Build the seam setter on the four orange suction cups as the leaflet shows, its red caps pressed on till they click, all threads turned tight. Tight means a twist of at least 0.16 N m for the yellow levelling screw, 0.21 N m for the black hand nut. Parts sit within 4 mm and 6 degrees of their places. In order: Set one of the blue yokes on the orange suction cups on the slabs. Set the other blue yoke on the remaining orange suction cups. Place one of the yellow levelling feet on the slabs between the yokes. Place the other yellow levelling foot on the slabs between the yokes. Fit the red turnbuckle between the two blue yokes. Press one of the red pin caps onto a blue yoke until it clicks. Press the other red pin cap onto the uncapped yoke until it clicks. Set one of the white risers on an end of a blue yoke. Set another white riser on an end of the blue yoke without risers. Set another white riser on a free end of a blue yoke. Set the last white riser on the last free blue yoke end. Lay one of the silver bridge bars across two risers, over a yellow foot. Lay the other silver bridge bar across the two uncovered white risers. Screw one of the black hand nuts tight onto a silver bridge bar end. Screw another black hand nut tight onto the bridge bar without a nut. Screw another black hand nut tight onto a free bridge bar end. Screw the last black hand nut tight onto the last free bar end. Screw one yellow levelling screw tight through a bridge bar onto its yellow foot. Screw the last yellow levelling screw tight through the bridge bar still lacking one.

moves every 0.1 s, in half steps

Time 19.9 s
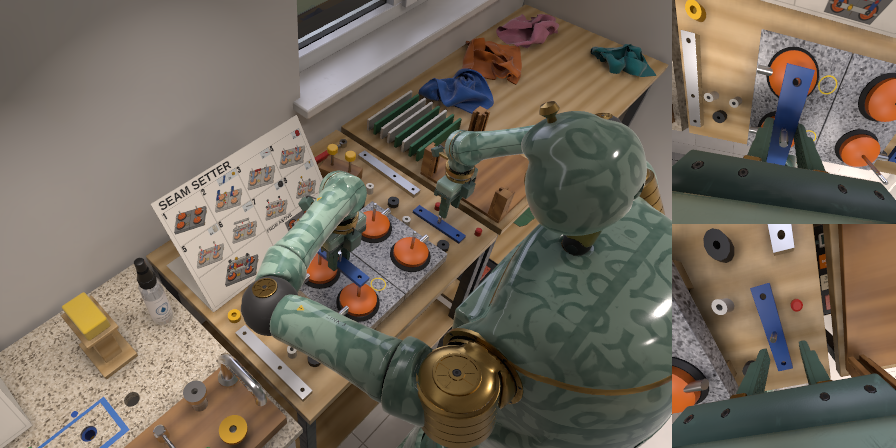C550 R578768486500600500570500572042e648695477 L506747427499600498570503572029e477687362

L504512496
L502512498
hold
L500500498
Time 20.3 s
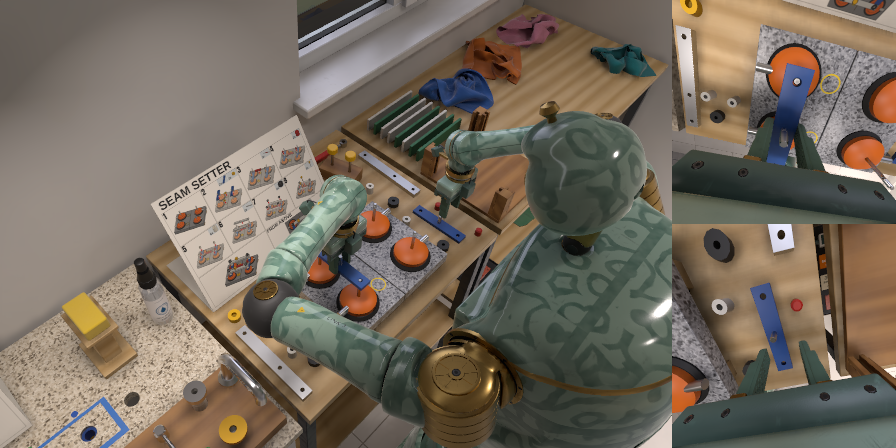C550 R578768486500600500570500572042e648695477 L507749427499600497569503572029e478688362

hold
hold
L500514500
L500530500
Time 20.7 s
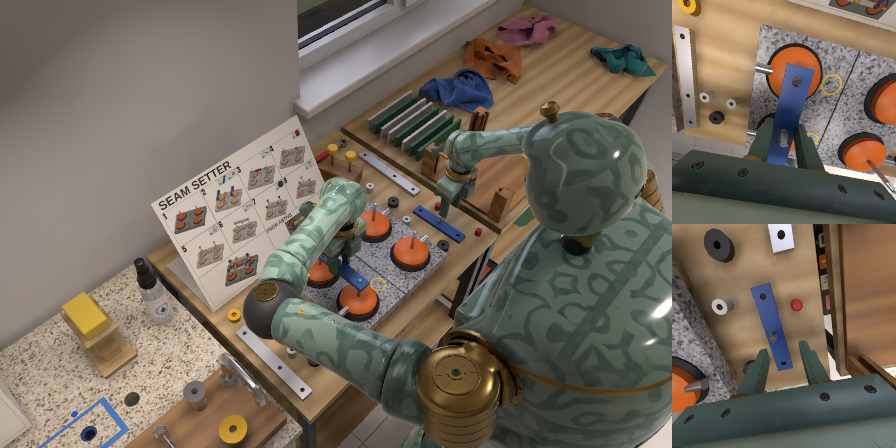C550 R578768486500600500570500572042e648695477 L506752427499600497569503572029e478689362

L500540498
L500542498
L500532498
L500520498500500500511
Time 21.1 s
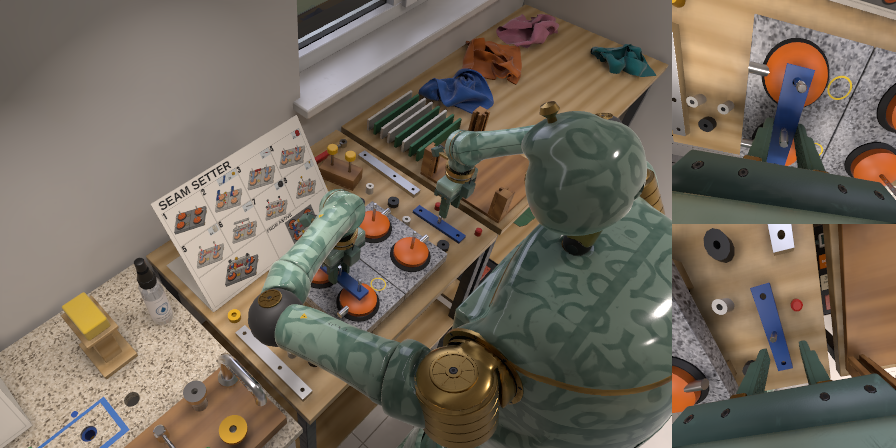C550 R578768486500600500570500572042e648695477 L506759427499600497569502572029e479694361

L500510498
hold
hold
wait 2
R488514497500498500500 L500476500
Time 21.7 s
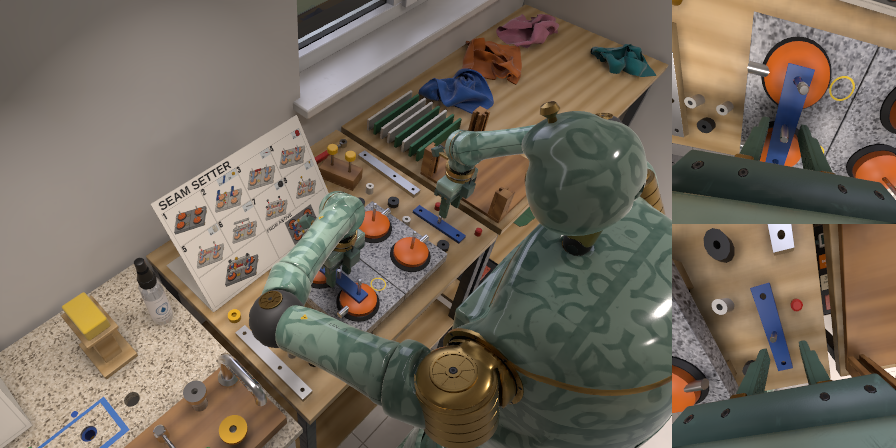C550 R578768486500600500570500572042e648695477 L506760427499600497569503572040e480695361

R476534496500496500500 L496452498
R478550498 L473440492
R486558499502498500500 L449444487e475472474
R494546499 L426476481502500500500
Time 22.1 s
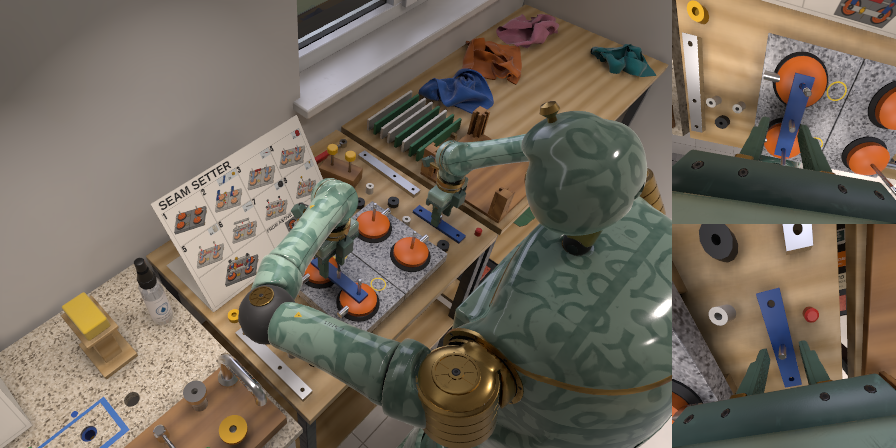C550 R574778485500600500568500573042e642701476 L500749425499600498569502572040e476689358

R498526498500500502480 L412512478
R500510500 L403530477
L403532475502500500500
R502502498 L403532477
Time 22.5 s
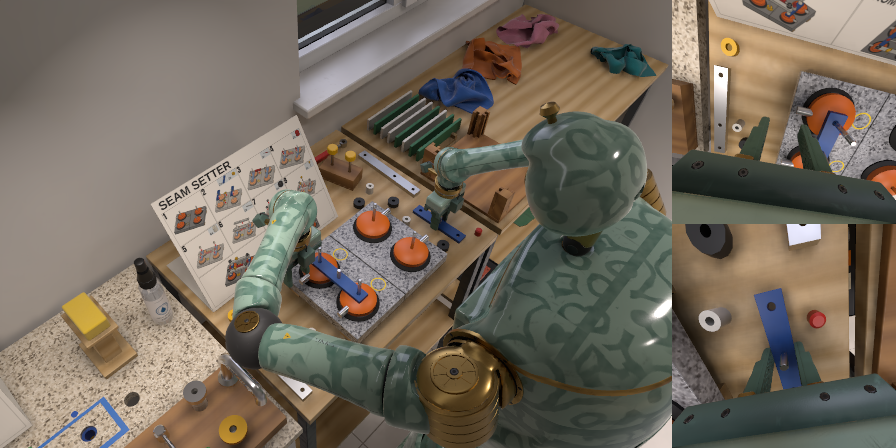C550 R573782485500600500568500573029e642703476 L480754421500600499569501572040e472692349

L403532477
L403534477502500502500
L403532477
L407534476502500502500
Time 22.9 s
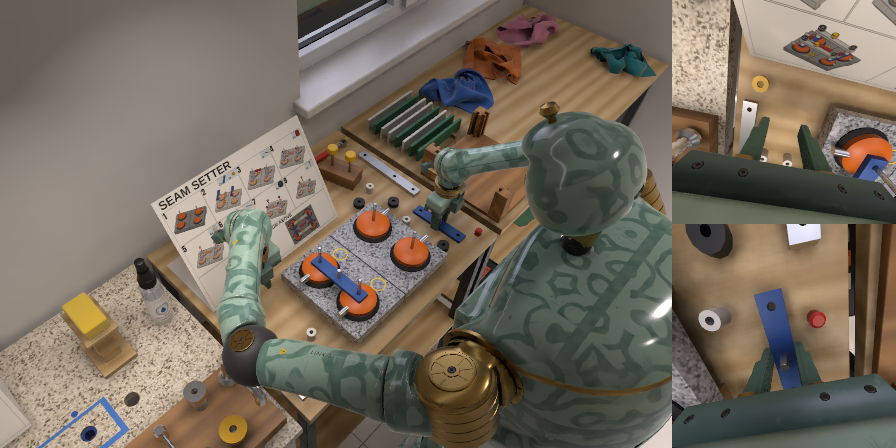C550 R573782485500600500568500573029e642703476 L458761416500600499569501572040e471695345

L418536480
L445536487502500502500
L476534496
L494520501
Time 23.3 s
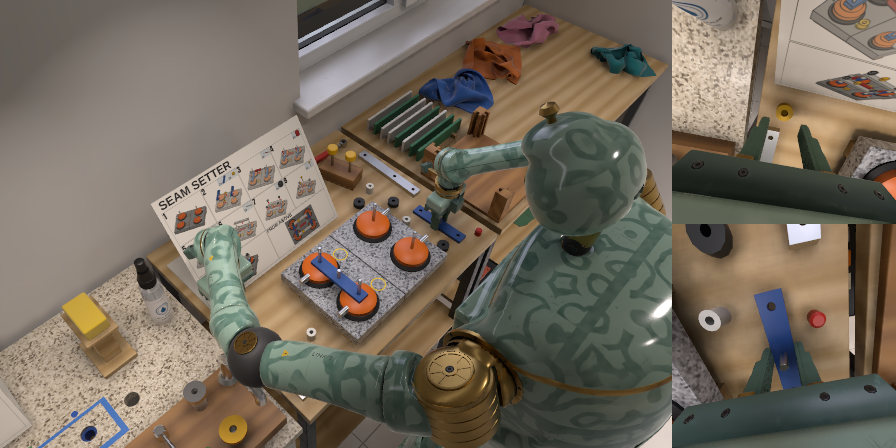C550 R573782485499600500568500573029e642703476 L446769412499600500570500572040e473698346

hold
hold
R500478500500500500500
R500452498
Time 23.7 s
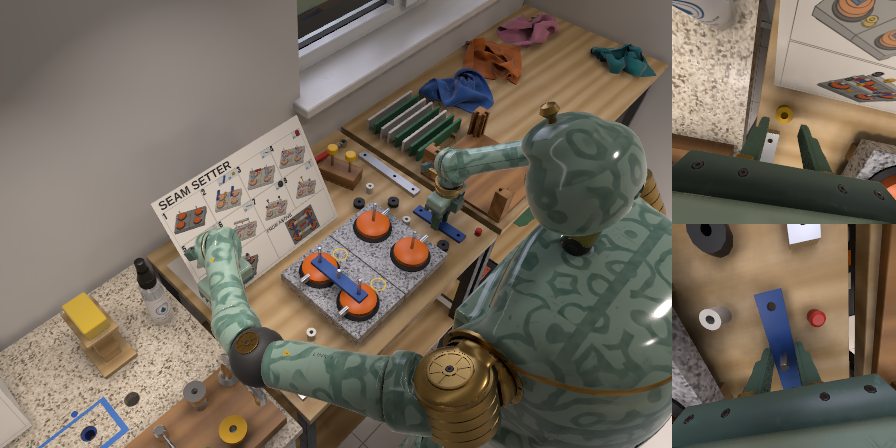C550 R573780485499600500568500573029e642702476 L446770413499600500570500572040e473699346

R496420496 L500498500
R489402491
R472402479
R450416464
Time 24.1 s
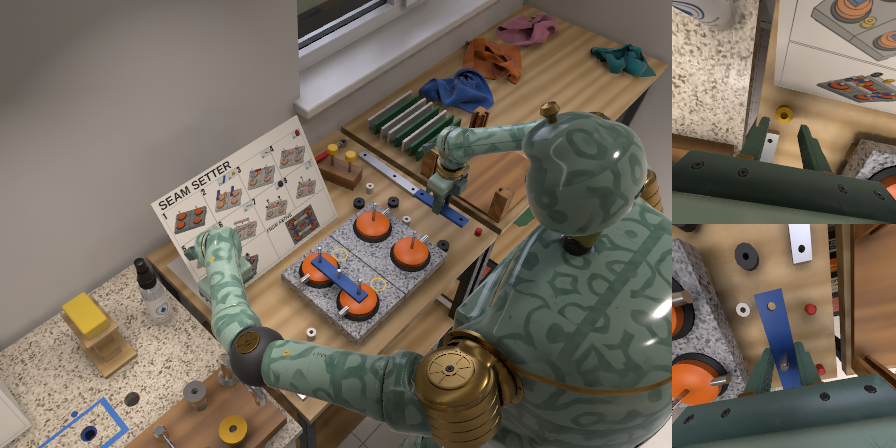C550 R571761483499600501568500573029e642695479 L446770413499600501570500572040e473699346

R433432452
R425446445
R420454443
R420454443500502500500
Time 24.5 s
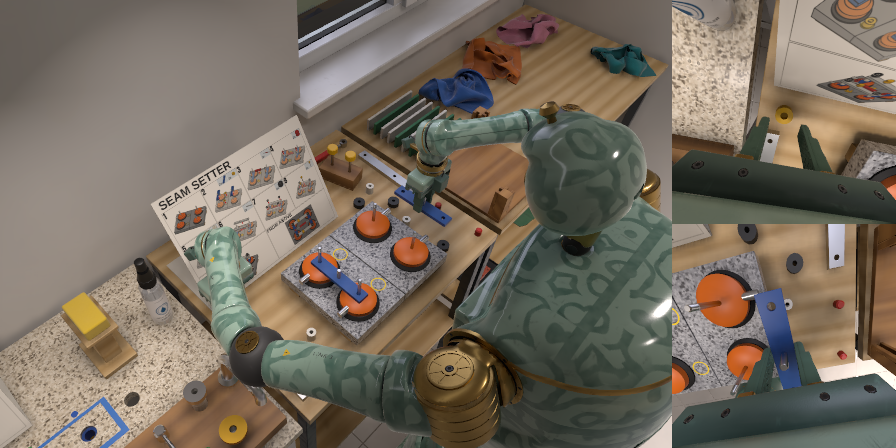C550 R555749472499600501568500573029e627693481 L446770413499600500570500572040e473699346

R420456443
R427462447
R450488462
R474512480
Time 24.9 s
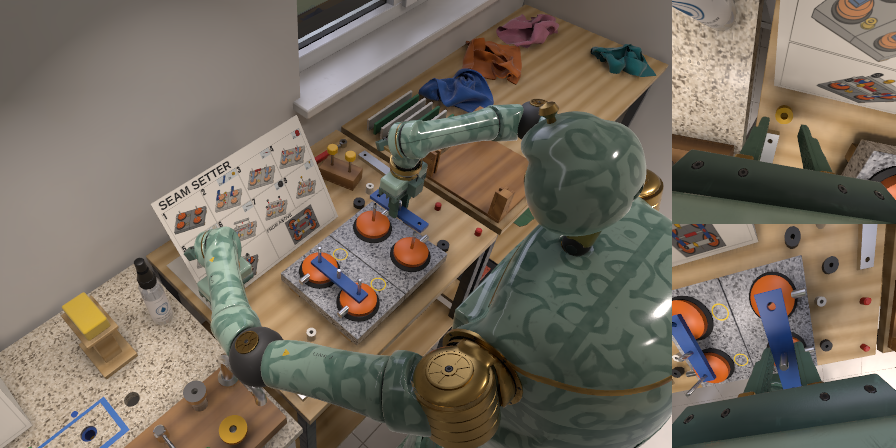C550 R540742461500600501569500572029e610690480 L446770413499600501570500572040e473699347

R491516493
hold
hold
hold
hold
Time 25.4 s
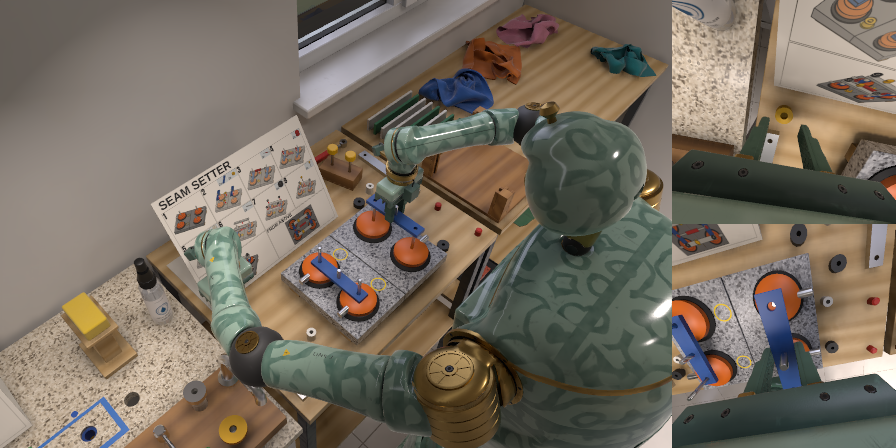C550 R538745460499600500569500572029e609691480 L446770413499600501570500572040e473699346

hold
R502502502
R502508502
R502510502
R502508500
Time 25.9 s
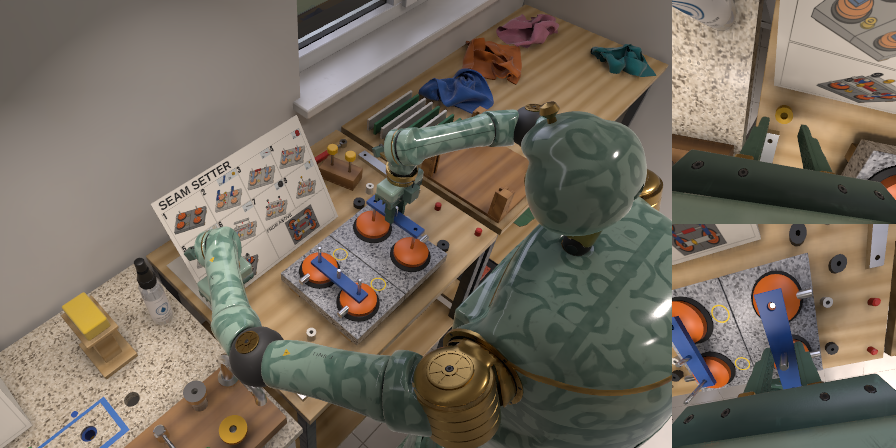C550 R539746461499600500569500572029e609692479 L446770413499600501570500572040e473699346

hold
hold
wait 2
R500506500
R500514500
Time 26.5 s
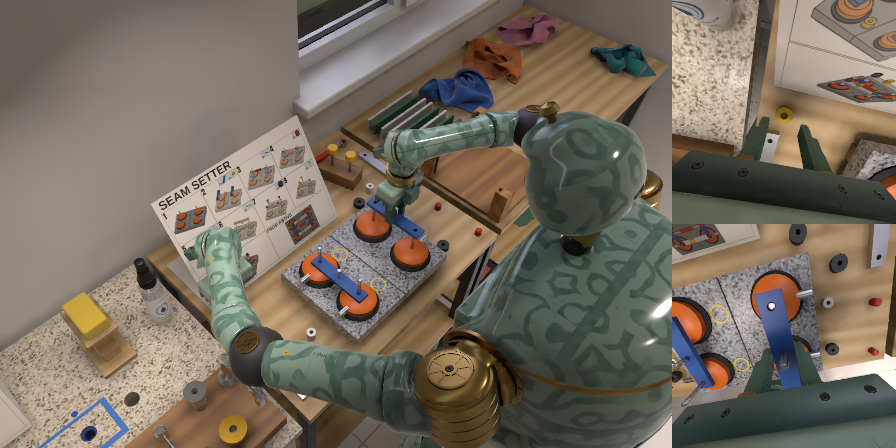C550 R539747461499600500569500572029e609693479 L446770413499600501570500572040e473699346

R500516498
R500514498
hold
hold
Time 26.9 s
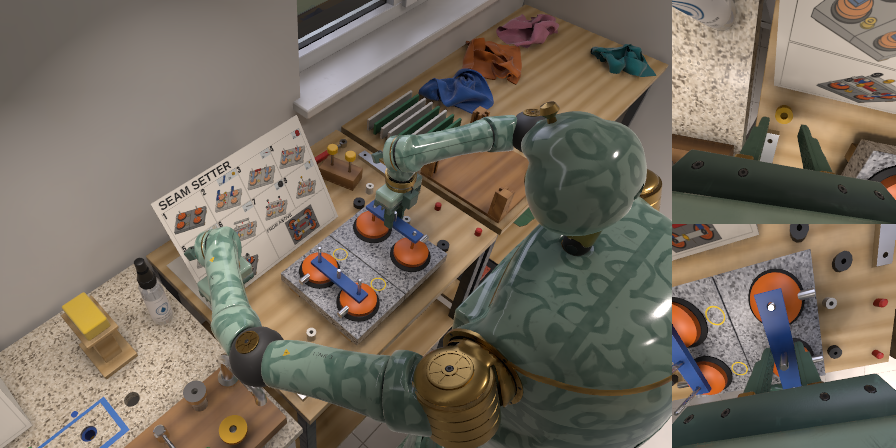C550 R538751461499600500569500572029e609695479 L446770413499600501570500572040e473699346

R502498500
hold
hold
hold
R500514498
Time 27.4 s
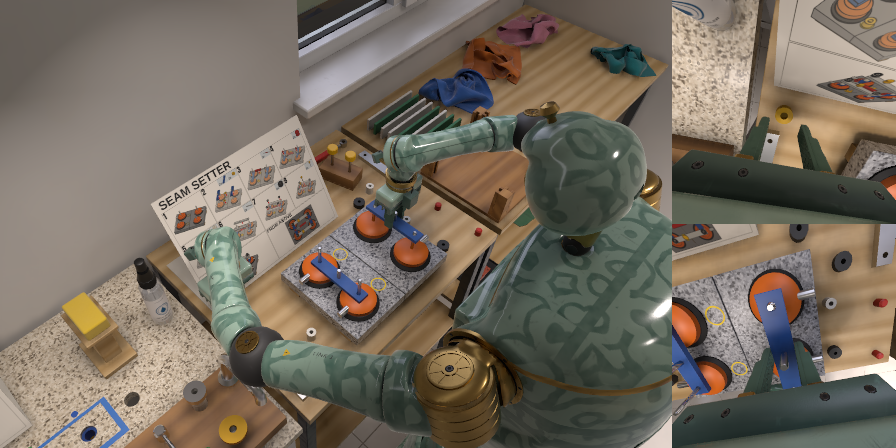C550 R539751461499600500569500572029e609695479 L446770413499600501570500572040e473699346

R500530500
R500540500
R502540500
R502530500
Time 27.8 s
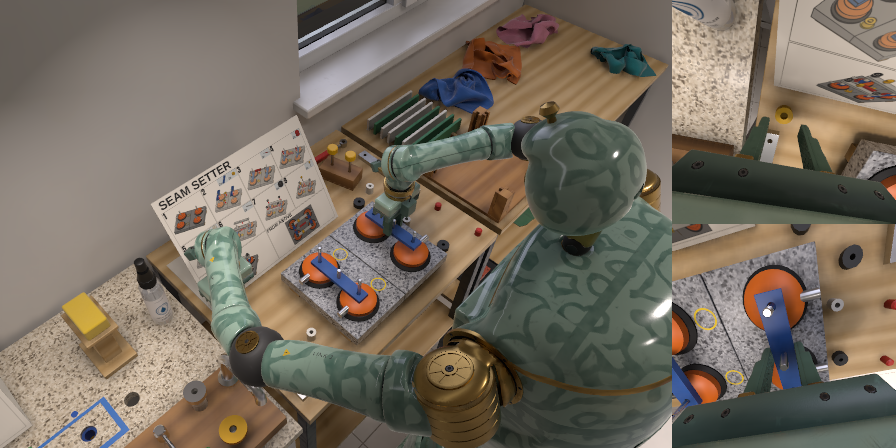C550 R538759461500600500569500573029e609699477 L446770413499600501570500572040e473699346

R502518500500500500511
R500508498
hold
hold
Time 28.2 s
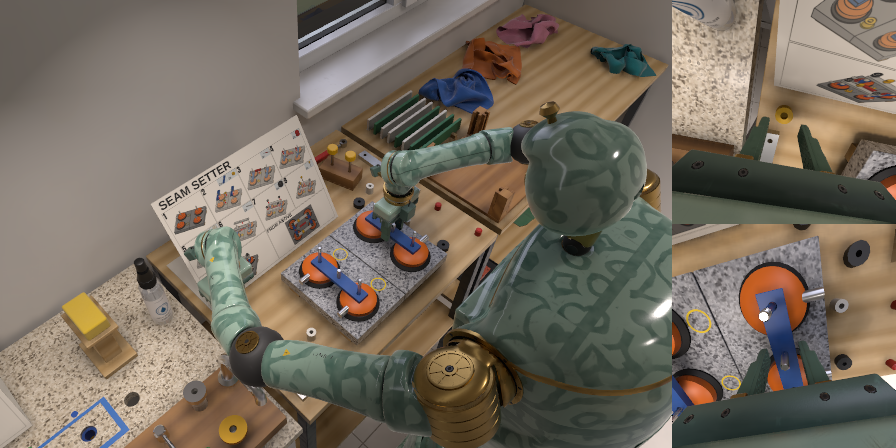C550 R538761461500600500569500573040e609701476 L446770413499600501570500572040e473699346

hold
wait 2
R502478500 L500516500
R500456502 L498534500
R497432508500496500500 L500544500
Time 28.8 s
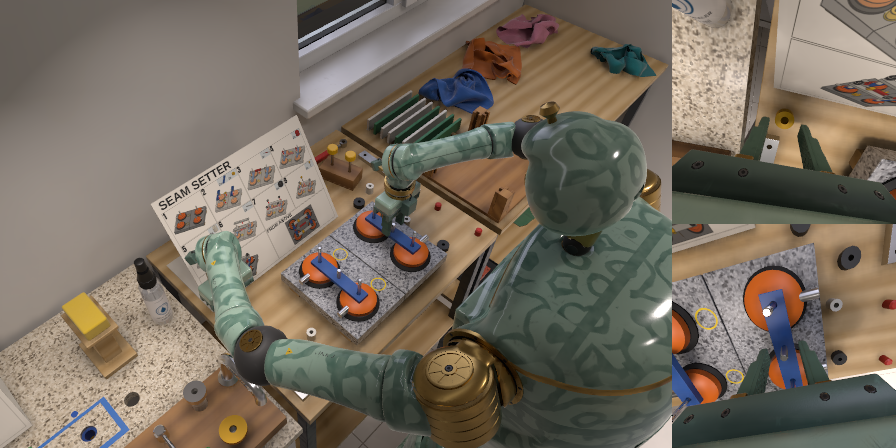C550 R538755461500600500569500573040e609698477 L445775413499600500570500572040e475701348

R496420520500492500500 L502546500502500500500
R490432543500482500500e495468509 L500536500
R484454566500472500500 L500520502500500500484
R481476578500468500500 L500508500
